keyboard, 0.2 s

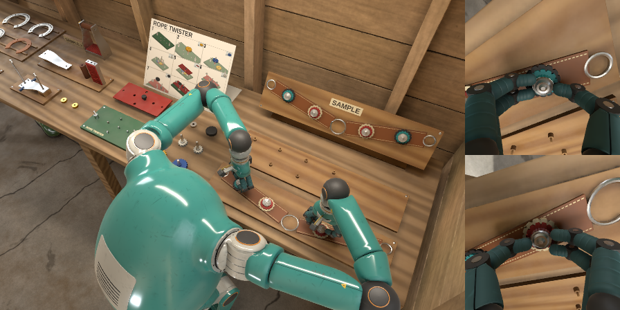R 257 1070 505, 0 100 0, -75 0 66, 23, tips 0 -23 130, 12 18 131, -12 16 130. L -6 1070 686, -1 100 -1, -46 1 89, 23, tips 0 23 129, 12 -16 132, -12 -18 132. Base. Camera 1949, -2 80 61, 100 3 0

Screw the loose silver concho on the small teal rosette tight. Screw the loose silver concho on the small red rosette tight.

R> r2 z10 thumb 0 -5 0 index 0 5 0 middle 0 5 0 L> r3 z10 thumb 0 5 0 index 0 -6 -1 middle 0 -6 0
